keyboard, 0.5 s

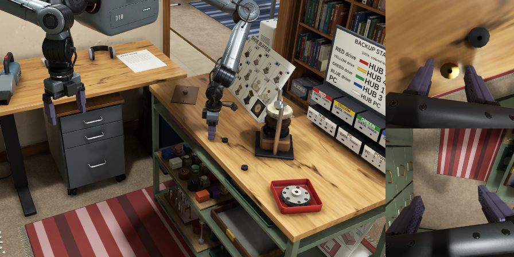R -353 704 1162, 0 100 0, 67 0 74, 94. L 119 1079 1649, 0 100 0, -12 0 -99, 54. Base. Camera 1099, 2 54 84, 100 -3 0

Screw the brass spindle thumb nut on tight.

L> f5 x39
